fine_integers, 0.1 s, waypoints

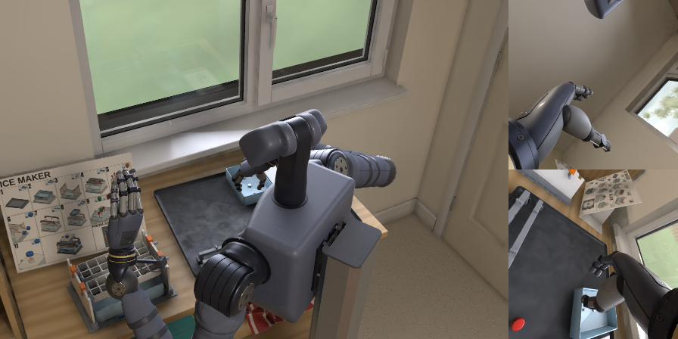R 417 -440 132, 13 -15 -98, 82 57 3, 49, tips 15 15 124, 23 79 125, 6 79 125, -10 40 66, -21 40 60. L 392 168 589, 73 -49 47, 56 4 -83, 96, tips 15 12 123, 21 -106 124, 4 -106 125, -13 -107 122, -28 -104 102. Base. Camera -402 930 1532, 39 -66 -64, -85 -53 3
41710,-44018,13238,13719,26129,-1018,4948,1503,1451,12409,2328,7909,12537,590,7890,12532,-975,4034,6586,-2150,3956,5962,39215,16776,58911,-3809,11723,-16148,9600,1507,1201,12308,2110,-10569,12422,402,-10623,12529,-1253,-10688,12155,-2814,-10439,10221,0,0,0

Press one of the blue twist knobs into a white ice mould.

36826,-49895,11145,18356,24653,-377,4941,1515,1505,12403,2326,7925,12538,589,7905,12536,-982,3971,6581,-2116,3977,5977,39283,16778,58862,-3804,11739,-16184,9600,1508,1199,12309,2110,-10566,12423,402,-10620,12530,-1253,-10690,12154,-2814,-10437,10222,96,-7,-1
